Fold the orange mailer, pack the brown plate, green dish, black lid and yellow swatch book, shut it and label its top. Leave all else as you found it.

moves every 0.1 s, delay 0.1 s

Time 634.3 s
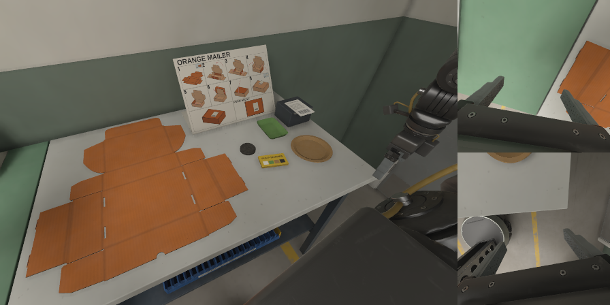C544 R613608347500600500584500554110e632510295 L348606288500600500584500554110e353529228 E467544

hold
R500499500 L500499500
R500495500e500495500 L500495500e500495500
R500490500e500490500 L500490500e500490500
R500485500e500485500 L500485500e500485500
R500481500e500482500 L500481499e500481500
R500476500e500477499 L500476499e500477500
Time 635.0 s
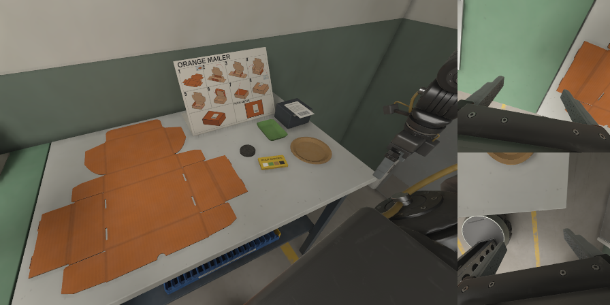C544 R613608347500600500584500554110e632509295 L348606288500600500584500554110e354527228 E467544

R500472500e499474498 L500472500e500474500
R500473499e499474498 L500473500e500475500
R500475499e500476499 L500475500e500476500
R500476500e500476500 L500476500e500477500
R500477500e500477501 L500478500e500477500
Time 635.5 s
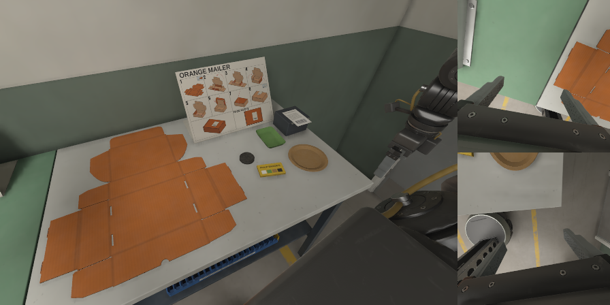C544 R613606347500600500584500554110e631508295 L348605288500600500584500554110e354527228 E467544

R500477500e500477500 L500478500e500477500
R500477500e500477500 L500477500e500477500
R500477500e500477500 L500477500e500477500
R500477500e500477500 L500476500e500477500
R500477500e500477500 L500477500e500477500
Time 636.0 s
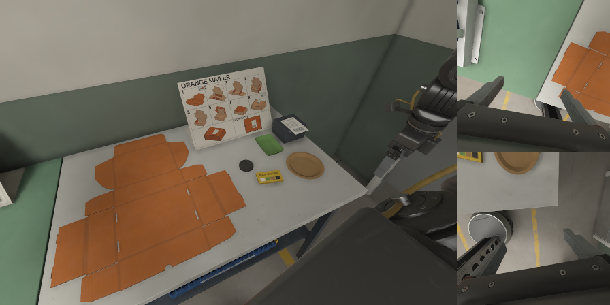C544 R613606347500600500584500554110e631509295 L348605288500600500584500554110e354528228 E467544

R500478500e500478500 L500478500e500478500
R500479500e500479500 L500479500e500479500
R500479500e500479500 L500479500e500479500
R500479500e500479500 L500479500e500478500
R500479499e500479500 L500479499e500479500
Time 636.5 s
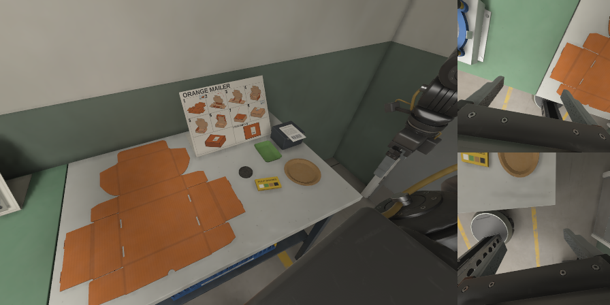C544 R613606347500600500584500554110e631508295 L348605288500600500584500554110e354527228 E467544

R500478499e500479500 L500478499e500479500
R500478500e500478500 L500479500e500479500
R500478500e500478500 L500479500e500478500
R500479500e500479500 L500479500e500478500
R500479500e500479500 L500478500e500479500
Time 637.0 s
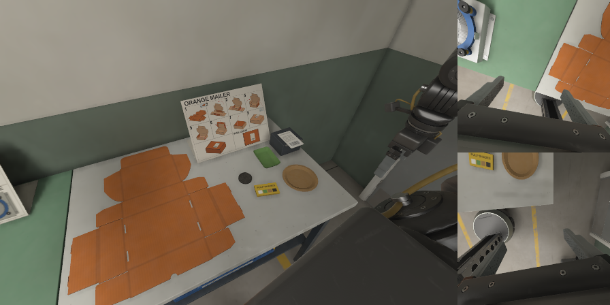C544 R613606347500600500584500554110e631509294 L348605288500600500584500554110e354528228 E467544

R500479500e500479500 L500478500e500479500
R500479500e500479500 L500479500e500479500
R500479500e500479500 L500479500e500479500
R500479500e500479500 L500480500e500480500
R500480500e501480500 L500481500e499480500
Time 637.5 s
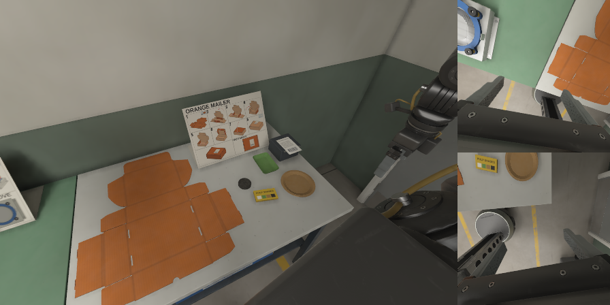C544 R613606347500600500584500554110e631508295 L348604288500600500584500554110e354527228 E467544

R500483500e502481502 L500484499e499481500
R500488500e501485502 L500488499e499485500
L500493500
hold
R500499500
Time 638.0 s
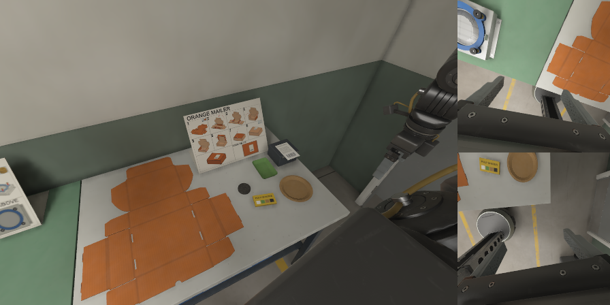C544 R613608347500600500584500554110e632510295 L348607288500600500584500554110e353529229 E467544

hold
hold
hold
E511507
E536522
E567541
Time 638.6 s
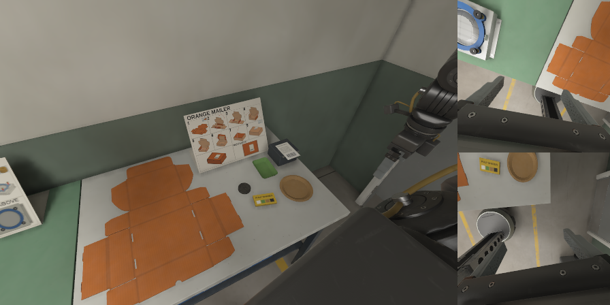C544 R615607345500600500585500552110e633510292 L349606291500600500585500552110e354528232 E468545

E588554
E590556
E568542
hold
hold
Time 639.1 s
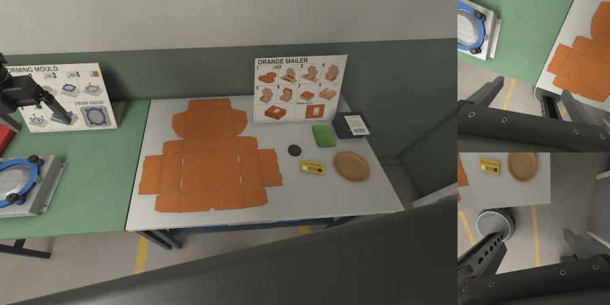C559 R651603292500600500599500513110e646505237 L386602350500600500599500513110e366524294 E492559

hold
hold
hold
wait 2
B505500498
B518500492
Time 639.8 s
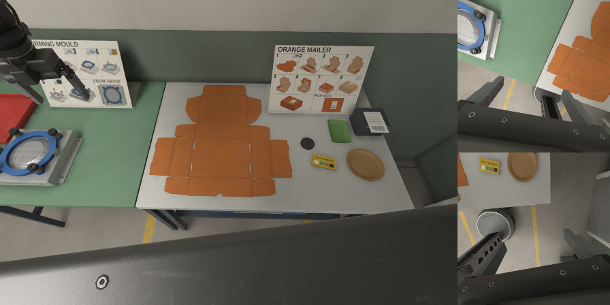C560 R652603289500600500599500511110e646505234 L388601352500600500599500511110e367524297 E493560

B533500486
B541499483
R499502509 B538499484
B527500489
hold
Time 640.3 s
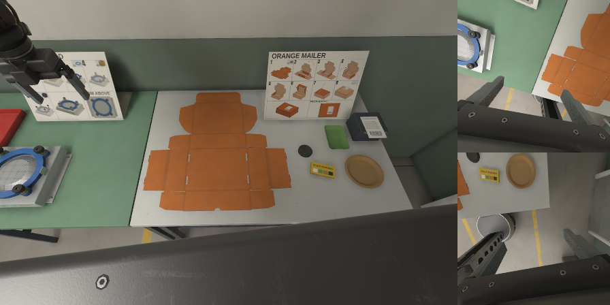C560 R652603288500600499599500511110e646505232 L389602351500600499599500511110e368524295 E493560

hold
hold
hold
hold
hold
